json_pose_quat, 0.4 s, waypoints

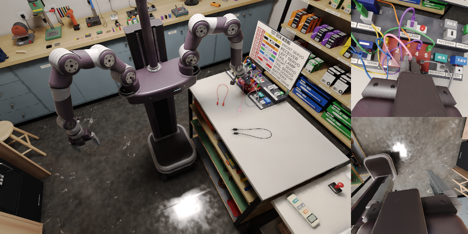R 238 -498 121, 0 0 -100, 0 -100 0, 94. L 122 610 67, 0 59 -81, 100 -1 0, 8. Base. Camera 917 -177 978, -61 17 -78, 36 93 -8
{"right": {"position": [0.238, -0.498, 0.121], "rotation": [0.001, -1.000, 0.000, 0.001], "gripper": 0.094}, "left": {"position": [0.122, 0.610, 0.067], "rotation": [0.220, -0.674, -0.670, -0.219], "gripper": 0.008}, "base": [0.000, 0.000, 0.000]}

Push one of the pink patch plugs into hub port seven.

{"right": {"position": [0.238, -0.499, 0.121]}, "left": {"position": [0.102, 0.610, 0.065], "rotation": [0.220, -0.674, -0.670, -0.220], "gripper": 0.000}}
